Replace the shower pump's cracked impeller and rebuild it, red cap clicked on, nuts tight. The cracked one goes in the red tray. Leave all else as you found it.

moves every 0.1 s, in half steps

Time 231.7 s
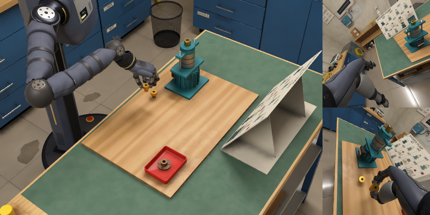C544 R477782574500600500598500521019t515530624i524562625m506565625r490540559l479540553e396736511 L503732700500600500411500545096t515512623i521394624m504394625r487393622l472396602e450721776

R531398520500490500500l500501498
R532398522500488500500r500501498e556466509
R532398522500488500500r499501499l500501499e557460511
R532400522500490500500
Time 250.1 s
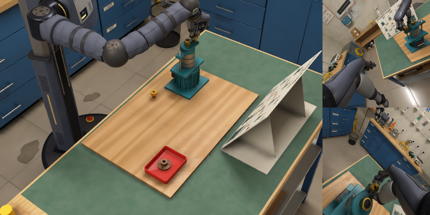C544 R525755612500600499550501587020t515529624i523563625m506564624r490540560l480539555e454725545 L503732700500600500411500545096t515512623i521394624m504394625r487393622l472396602e450721776

R501500502502592499500m500493498l500500498
R501500502500592500500r500501498l500501498
R501500502500594500500
R501500502500598500500
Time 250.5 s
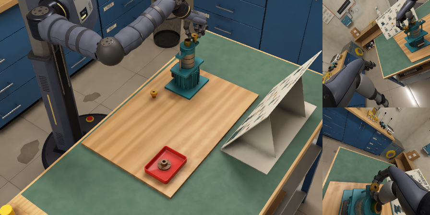C544 R525755612500600500594500535019t515529624i523563625m506564625r491541558l479540552e451719542 L503732700500600500411500545096t515512623i521394624m504394625r487393622l472396602e450721776

R501500502501606502500r499501499l500501499
R500500500501610502500
R500500500498612501500
R500500500498612501500m500492497r500501499l500501499e544478594
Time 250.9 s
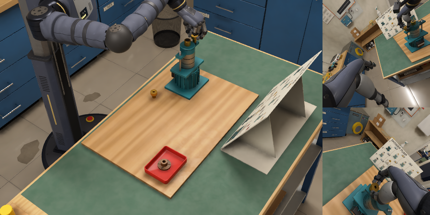C544 R525755612500600501590500456019t515529624i523563625m506564625r490542557l478541551e459714555 L503732700500600500411500545096t515512623i521394624m504394625r487393622l472396602e450721776

R500500500499612503500e533452600
R498500501499612503500e523434607
R500500500498610501500t503514496i499494498m500493497r500501500e520458609
R500498500498584501500t501506499i500497499m500497499
